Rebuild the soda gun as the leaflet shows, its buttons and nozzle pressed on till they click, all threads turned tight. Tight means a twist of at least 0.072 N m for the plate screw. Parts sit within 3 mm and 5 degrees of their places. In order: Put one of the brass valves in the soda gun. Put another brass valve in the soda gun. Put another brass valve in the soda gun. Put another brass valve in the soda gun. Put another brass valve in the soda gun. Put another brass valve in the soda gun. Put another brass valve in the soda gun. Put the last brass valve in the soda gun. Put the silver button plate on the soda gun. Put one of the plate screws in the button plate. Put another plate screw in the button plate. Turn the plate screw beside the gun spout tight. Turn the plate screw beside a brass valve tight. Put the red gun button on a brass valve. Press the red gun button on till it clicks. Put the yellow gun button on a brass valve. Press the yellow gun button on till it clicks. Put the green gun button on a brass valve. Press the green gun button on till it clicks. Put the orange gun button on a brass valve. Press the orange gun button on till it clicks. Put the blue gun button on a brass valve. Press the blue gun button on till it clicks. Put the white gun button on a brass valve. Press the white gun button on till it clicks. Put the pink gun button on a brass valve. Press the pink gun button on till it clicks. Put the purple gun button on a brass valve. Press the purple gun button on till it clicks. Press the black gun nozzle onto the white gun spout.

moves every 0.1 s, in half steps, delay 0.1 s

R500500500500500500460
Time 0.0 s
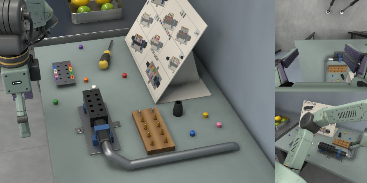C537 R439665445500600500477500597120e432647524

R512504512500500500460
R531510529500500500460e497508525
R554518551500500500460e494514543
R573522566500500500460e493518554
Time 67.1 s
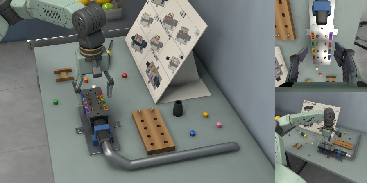C537 R470705520500600500403500474076e400662576

R586500499500500500460
R603514500500500500460
R609522501500500500460
R596530502501500498460
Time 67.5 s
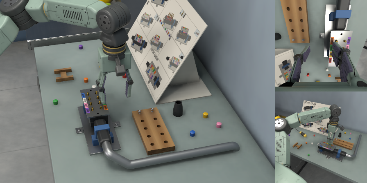C537 R487705520499600499403499474060e411663569

R577540500501500498465
R555546500
R532544501
R513532501
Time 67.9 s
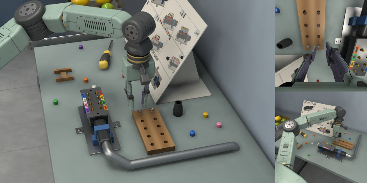C537 R501713520499600499403499474024e423668562

R503516499
R501504498501500498500
R500500500
R500500500
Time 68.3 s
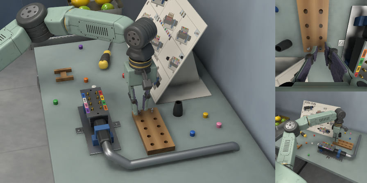C537 R502716520500600500403500474020e424670562

R500504500
R502512501
R502518501
R502518501
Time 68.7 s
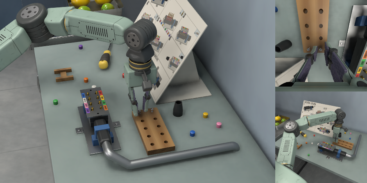C537 R502718520500600500403500474020e424670562

R502512501
R500508500
R500504500
hold
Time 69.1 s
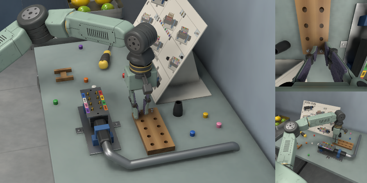C537 R503720520500600500403500474020e424671562

hold
R501500498500500500486
hold
hold
hold
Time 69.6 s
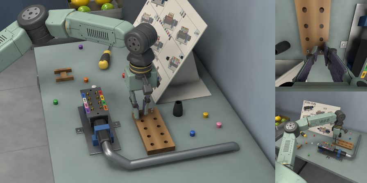C537 R503720520500600500403500474014e424671562

hold
hold
hold
R500500500500500500497
R500488500
